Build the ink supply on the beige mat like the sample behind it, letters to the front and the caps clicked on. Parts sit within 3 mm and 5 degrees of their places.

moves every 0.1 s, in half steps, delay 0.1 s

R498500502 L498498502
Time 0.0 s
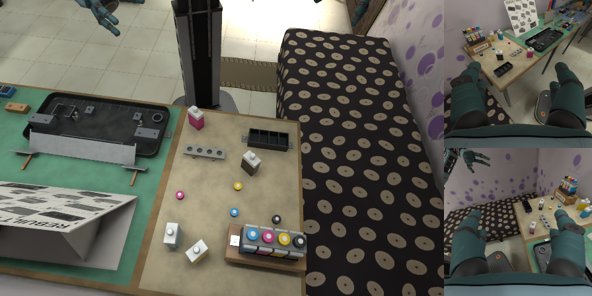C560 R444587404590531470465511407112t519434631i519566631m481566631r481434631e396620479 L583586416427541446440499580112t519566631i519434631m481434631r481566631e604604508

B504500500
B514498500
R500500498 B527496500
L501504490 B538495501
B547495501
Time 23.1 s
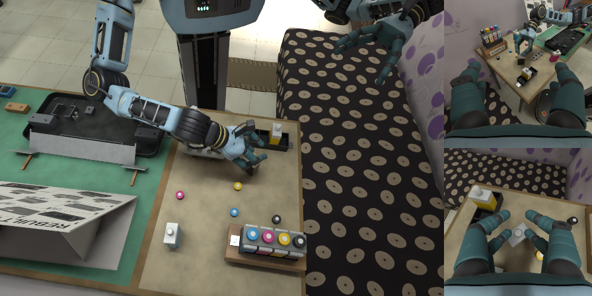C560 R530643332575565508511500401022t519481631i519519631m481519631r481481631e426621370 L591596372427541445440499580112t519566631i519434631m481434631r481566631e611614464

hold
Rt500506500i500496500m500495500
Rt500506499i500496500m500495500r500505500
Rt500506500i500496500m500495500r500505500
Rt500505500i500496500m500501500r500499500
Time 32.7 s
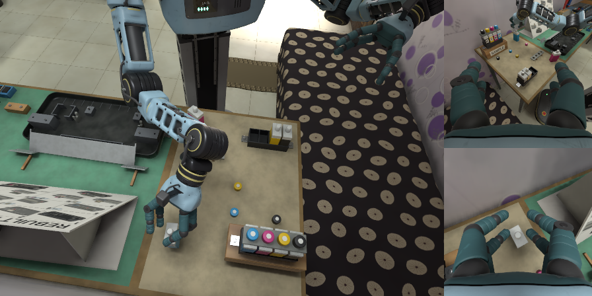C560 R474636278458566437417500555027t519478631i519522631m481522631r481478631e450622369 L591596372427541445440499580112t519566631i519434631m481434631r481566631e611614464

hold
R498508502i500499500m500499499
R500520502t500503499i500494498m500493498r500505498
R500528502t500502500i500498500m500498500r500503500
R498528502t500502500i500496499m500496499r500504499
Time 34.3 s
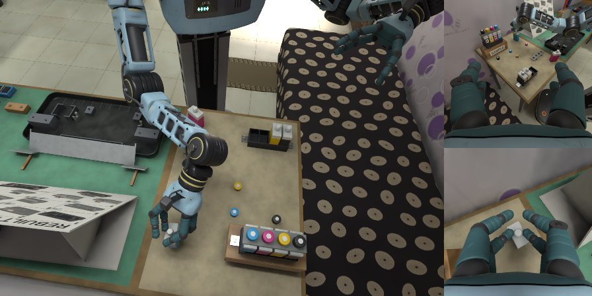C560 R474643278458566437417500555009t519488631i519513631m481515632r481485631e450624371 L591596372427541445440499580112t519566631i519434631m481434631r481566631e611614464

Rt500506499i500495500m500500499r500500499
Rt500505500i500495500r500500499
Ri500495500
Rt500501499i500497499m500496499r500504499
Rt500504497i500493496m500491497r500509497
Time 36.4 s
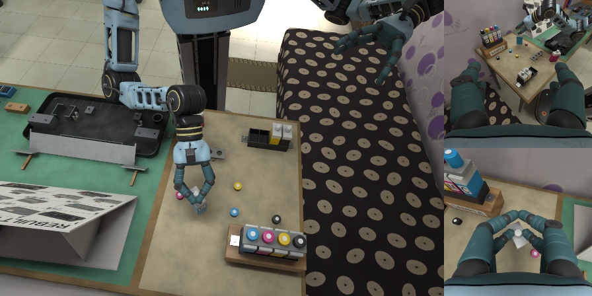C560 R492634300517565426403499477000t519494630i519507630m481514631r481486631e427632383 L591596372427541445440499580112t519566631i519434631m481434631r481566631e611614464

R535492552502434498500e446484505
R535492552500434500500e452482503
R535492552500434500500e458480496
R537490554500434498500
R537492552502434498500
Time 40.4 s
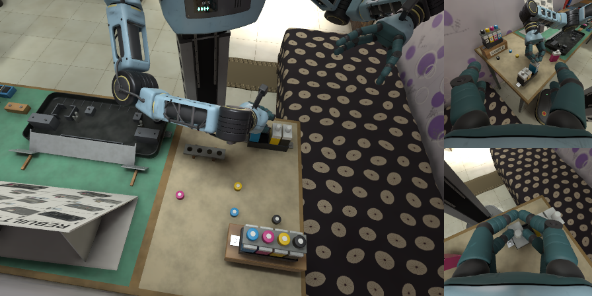C560 R534637360543566562582500443000t519494630i519507630m481514631r481486631e447618366 L591596372427541445440499580112t519566631i519434631m481434631r481566631e611614464

R498510500
R498510502
R496510502
R496510502
R498510502i500497499r500505498
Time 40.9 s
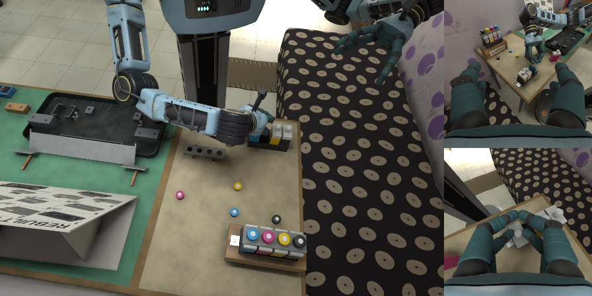C560 R534640360543566562582500443000t519494630i519507630m481514631r481486631e447619366 L591596372427541445440499580112t519566631i519434631m481434631r481566631e611614464

R498506502t500498500i500500499m500497499r500503499
Rt500492501i500507501m500502500r500498500
Rt500488501i500511501m500504500r500496500
Rt500489501m500504500r500495500
Ri500507500m500503500
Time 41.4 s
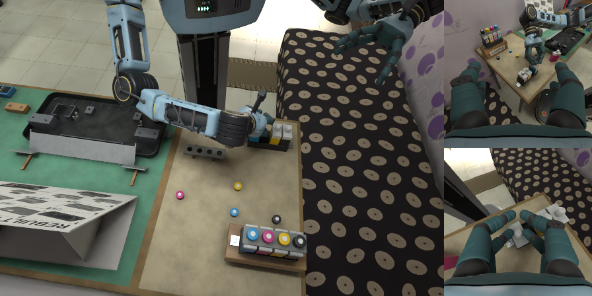C560 R534641360543566562582500443009t519487631i519512631m481516631r481484631e447619367 L591596372427541445440499580112t519566631i519434631m481434631r481566631e611614464

Rr500498500
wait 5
R498500502
hold
hold
R494484502
R486466505500502500500
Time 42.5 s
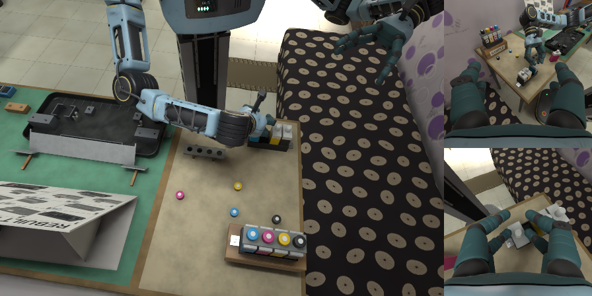C560 R534641360543566562582500443022t519481632i519519631m481519631r481481631e447619367 L591596372427541445440499580112t519566631i519434631m481434631r481566631e611614464

R459454512498508500500
R429456524496514502500t500497499i500503500m500503500r500497500
R400466534494520504500
R382476541494522506500
R374488543496524506500t500499500
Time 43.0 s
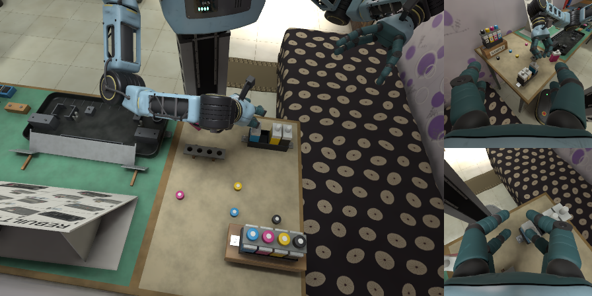C560 R524633363547568557577499437026t519479631i519521631m481521631r481479631e435621368 L591596372427541445440499580112t519566631i519434631m481434631r481566631e611614464

R372496543496526506500
R374504541496526506500
R380508541496522506500
R400512536498516506500
R425516526498510504500
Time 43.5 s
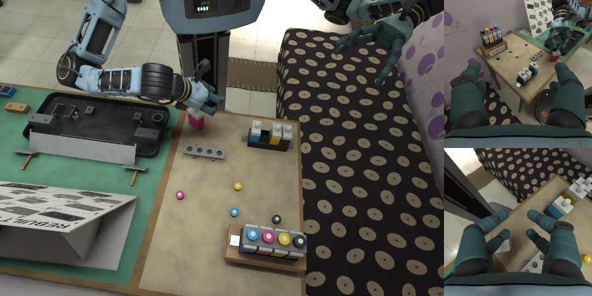C560 R497633372555572543563499422028t519478631i519522631m481522631r481478631e403618383 L591596372427541445440499580112t519566631i519434631m481434631r481566631e611614464

R457520514
R480522507
hold
R498508502
hold
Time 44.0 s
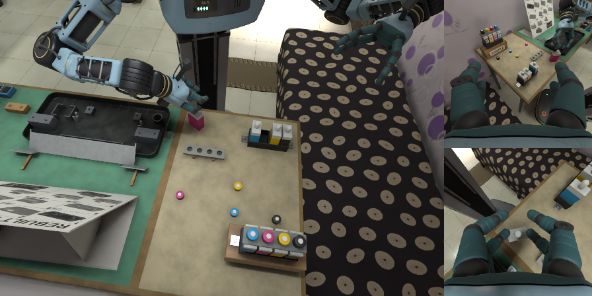C560 R487637375555573540559500419028t519478631i519522631m481522631r481478631e392612391 L591596372427541445440499580112t519566631i519434631m481434631r481566631e612614464

hold
hold
R498508502m500499500r500501500
R498518502t500503499i500495498m500494498r500506498
R498526502t500503500i500497500m500498500r500503500
R498528502t500503500i500496499m500495499r500505499
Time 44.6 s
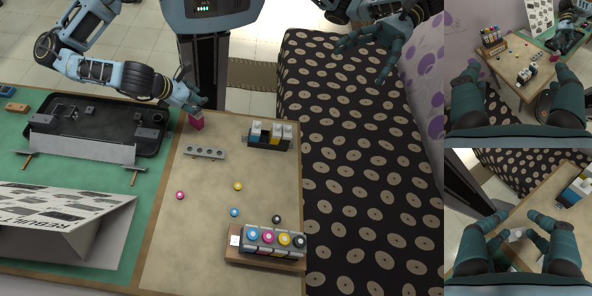C560 R487639375555573540559500419025t519479630i519520630m481520631r481480631e392613392 L591596372427541445440499580112t519566631i519434631m481434631r481566631e612614464

R498522502t500501501i500500501m500501501r500499501
R500516502t500502499i500497499m500496499r500504499
Rt500500501i500501501m500502501r500498501
Rt500499500
hold
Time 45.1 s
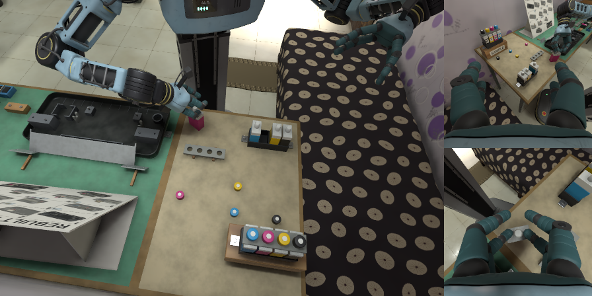C560 R487643375555573540559500419022t519481631i519519631m481518631r481482631e392614393 L591596372427541445440499580112t519566631i519434631m481434631r481566631e611614464

R498500502t500505500i500496500m500495500r500505500
Rt500505500i500495500
Rt500505500i500495500m500494500r500506500
Rt500505500i500495500m500495500r500505500
Rt500505500i500495500m500500499r500501500
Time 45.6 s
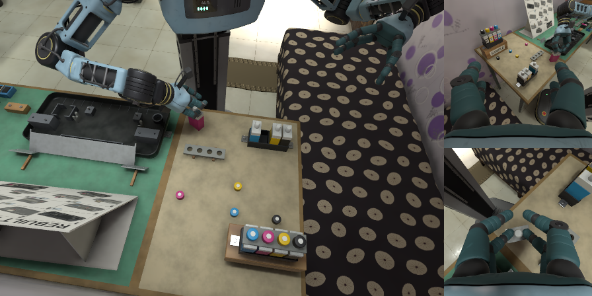C560 R487643375555573540559500419013t519486631i519515631m481515632r481486632e392614393 L591596372427541445440499580112t519566631i519434631m481434631r481566631e611614464

Rt500505500i500495500m500500499
Rt500505500i500495500r500500499
Rt500505500i500495500
Rt500505500i500495500
Rt500501499i500499499m500498499r500503499
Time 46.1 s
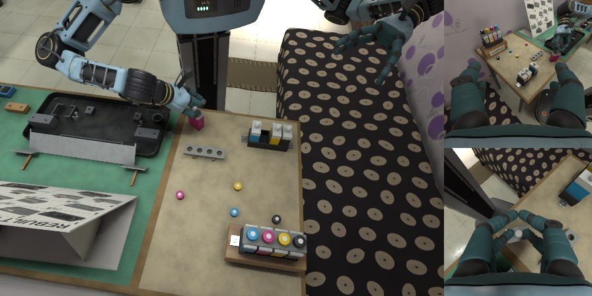C560 R487643375555573540559500419000t519493631i519508631m481516631r481485631e392614393 L591596372427541445440499580112t519566631i519434631m481434631r481566631e611614464

Rt500503498i500494497m500493498r500508498
Rt500502498i500496497m500495498r500506498
Rt500504498i500493497m500492497r500509497
Rt500502499i500497498m500495498r500505498
Ri500497499m500495499
hold
R498496500
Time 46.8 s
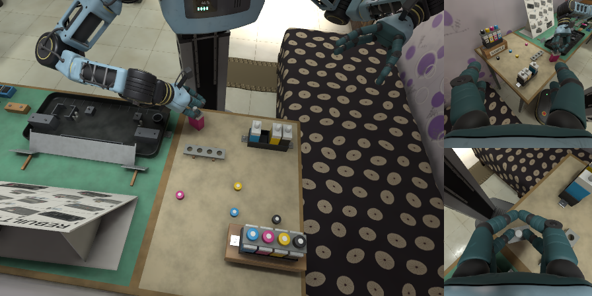C560 R487643375555573540559500419000t519494630i519507630m481515631r481487631e392614393 L591596372427541445440499580112t519566631i519434631m481434631r481566631e612614464

R502482500
R512466497500504500500m500495498
R536446492500516500500
R557432485500528500500
R579424477500540500500
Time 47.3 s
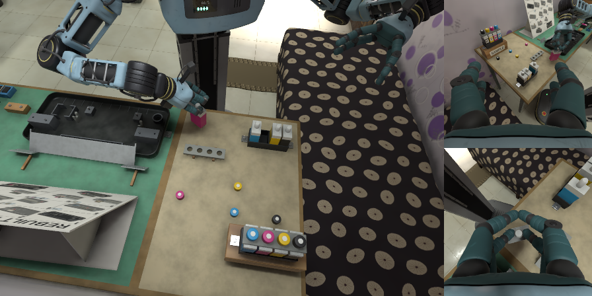C560 R491637374557573537555500416000t519494630i519507630m481515631r481487631e394614390 L591596372427541445440499580112t519566631i519434631m481434631r481566631e612614464

R591424475500550500500
R599426472500554498500
R603428472500556498500
R606434470500556498500
R610440468500558498500
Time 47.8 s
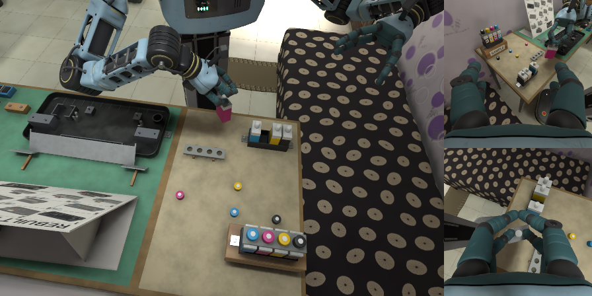C560 R512621367566574513519500402000t519494630i519507630m481515631r481487631e410619377 L591596372427542445440499580112t519566631i519434631m481434631r481566631e612614464

R614452467500558498500
R614464467498558498500
R604492470498552498500
R589520475498546498500
R557558483498532498500
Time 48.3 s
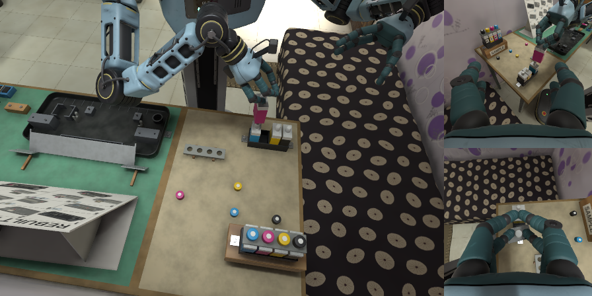C560 R538613358566574485477500403000t519494630i519507630m481515631r481487631e437618365 L591597372427541445440499580112t519566631i519434631m481434631r481566631e611614464

R530584492498520498500
R508590498
R500580500
R498558500
R498538502
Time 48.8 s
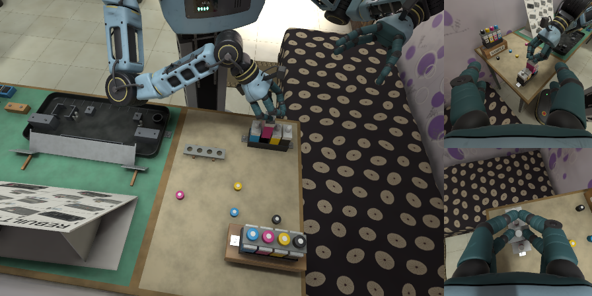C560 R544630356564573477466500406000t519494630i519507630m481515631r481487631e441623370 L591596372427541445440499580112t519566631i519434631m481434631r481566631e611614464

R496520502
hold
hold
hold
hold
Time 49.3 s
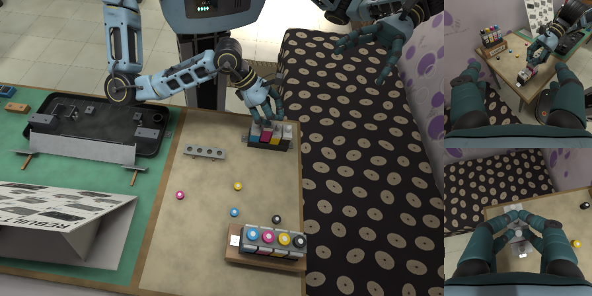C560 R544634356564573477466500406000t519494630i519507630m481515631r481487631e439625372 L591596372427541445440499580112t519566631i519434631m481434631r481566631e611614464

hold
hold
R498498502500502500500
R498500500
R498502500500506500500
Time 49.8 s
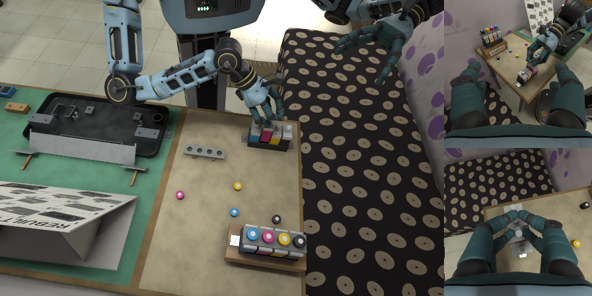C560 R544634356564573476465500406000t519494630i519507630m481515631r481487631e439625372 L591596372427541445440499580112t519566631i519434631m481434631r481566631e611614464

R498506500
R498510502
R496512502
R496512500
R496512500
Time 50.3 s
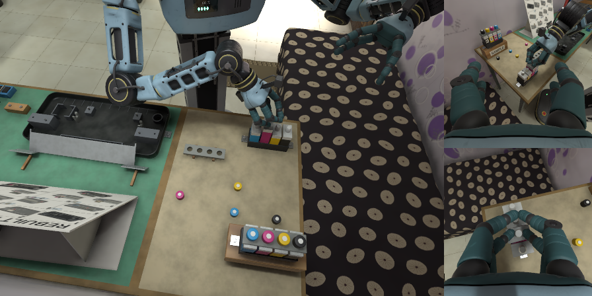C560 R544636356563573475463500407000t519494630i519507630m481515631r481487631e439626373 L591596372427541445440499580112t519566631i519434631m481434631r481566631e611614464

R498512502
R498512502
R498512502
R498512500
R498512500
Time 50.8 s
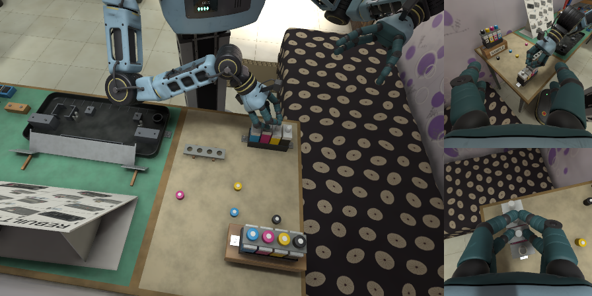C560 R544639356563573475463500407000t519494630i519507630m481515631r481487631e438627374 L591596372427541445440499580112t519566631i519434631m481434631r481566631e611614464

R498512500
R496510502
R496508502t500499500i500499499m500497499r500503499
Rt500493501i500506500m500500499r500498500
Rt500488501i500511501m500503500r500495500
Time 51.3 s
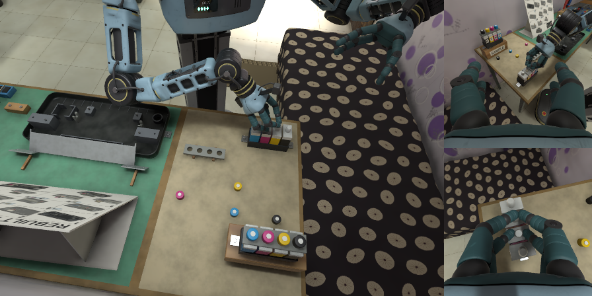C560 R544642356563573475463500407000t519492631i519508630m481516631r481486631e437628375 L591596372427541445440499580112t519566631i519434631m481434631r481566631e611614464

Rt500489500i500511501m500504500r500494500
Rt500493500
hold
R498498502r500499500
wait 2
R496482500
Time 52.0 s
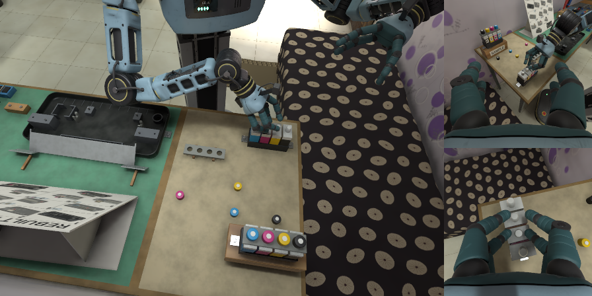C560 R544642356563573475463500407022t519481631i519519631m481519631r481481631e437628375 L591596372427541445440499580112t519566631i519434631m481434631r481566631e611614464

R492464500e501486484
R474454495500496500500
R451458489500494500500t500494500i500506500m500506500r500494500
R423480482500490500500t500485500i500515500m500515500r500485500
R400502476500486500500
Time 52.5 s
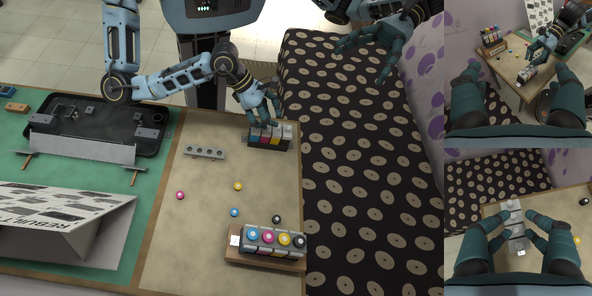C560 R540635355563573476465500406024t519480631i519520631m481520631r481480631e435625373 L591597372427541445440499580112t519566631i519434631m481434631r481566631e611614464

R388524474500484500500
R384536473500484500500m500504500
R386546474500484500500
R388552474500484500500
R394556476500484500500
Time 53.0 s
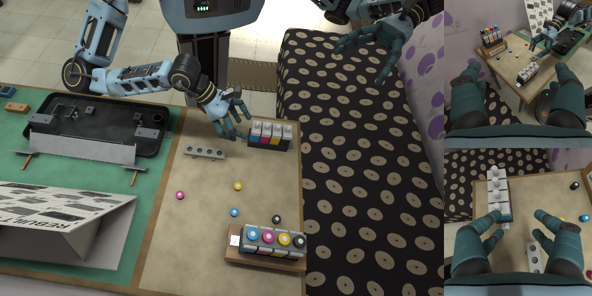C560 R514641349566573484477500403051t519466631i519533631m481534631r481466631e404617381 L591596372427541445440499580112t519566631i519434631m481434631r481566631e611614464

R403558477500486500500
R421552480500490500500
R441544487
R468534494
R486526499
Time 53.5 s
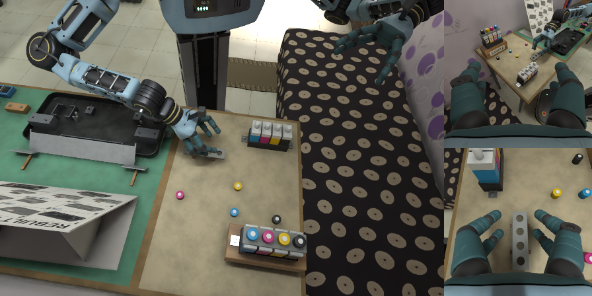C560 R497652345568573490485500401051t519466631i519534631m481534631r481466631e392608387 L591596372427541445440499580112t519566631i519434631m481434631r481566631e611614464

R496516500
hold
hold
hold
R500514502i500499500m500499500r500501500
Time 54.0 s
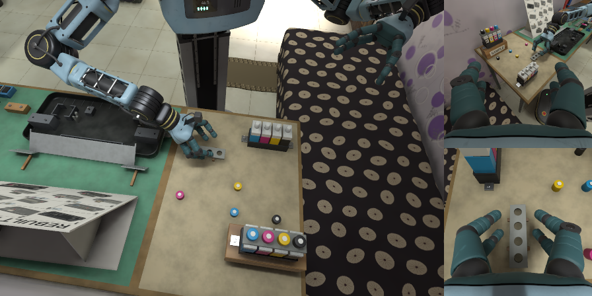C560 R495655345567573490485500401051t519466631i519534631m481534631r481466631e391608388 L591596372427541445440499580112t519566631i519434631m481434631r481566631e611614464

R500528502t500504499i500494499m500494499r500506499e506506498
R500532502t500503500i500498500m500497500r500503500
R500526502t500504499i500494499m500494499r500506499
R500516502t500500501i500501500m500501500r500500501
Ri500501500
